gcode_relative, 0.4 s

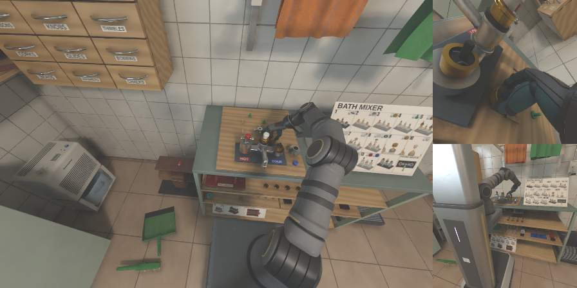R 577 -61 797, 0 0 -100, 22 98 0, 34, tips 13 17 104, 18 62 105, 3 64 104. Base. Camera 16 165 1405, 63 6 -77, 9 -100 0

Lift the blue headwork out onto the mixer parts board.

G91 G1 X0.8 Y-0.8 Z-4.5 A0.2 B-0.4 C0.0 S18.9
M100 (thumb) 2.1 -0.1 0.8
